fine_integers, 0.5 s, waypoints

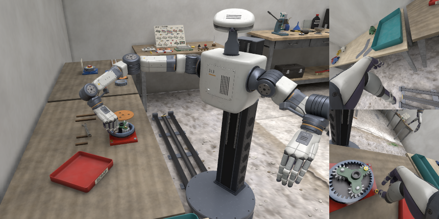R 585 -295 76, 0 -1 -100, -30 95 -1, 6, tips 15 31 124, 16 62 125, 7 42 68, -10 40 61, -22 40 55. L 409 473 187, 0 0 -100, -100 0 0, 96, tips 15 12 123, 21 -106 124, 4 -106 125, -13 -107 122, -28 -104 102. Base. Camera 1121 652 705, -62 -65 -44, -72 69 -1
58542,-29519,7635,4759,-31031,95,618,1508,3124,12396,1595,6247,12531,668,4237,6849,-973,4019,6140,-2169,4006,5480,40943,47325,18716,22195,-22221,1,9600,1503,1196,12309,2111,-10564,12424,400,-10617,12531,-1256,-10692,12153,-2815,-10435,10223,0,0,0

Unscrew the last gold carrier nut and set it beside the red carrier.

50763,-29553,9235,-8423,-30256,140,626,1529,3167,12399,1585,6154,12529,574,4256,7333,-973,4019,6540,-2126,3967,5854,40936,47199,18713,22218,-22241,-38,9600,1502,1195,12310,2112,-10563,12425,400,-10616,12531,-1256,-10692,12153,-2815,-10435,10223,-23,-49,-4
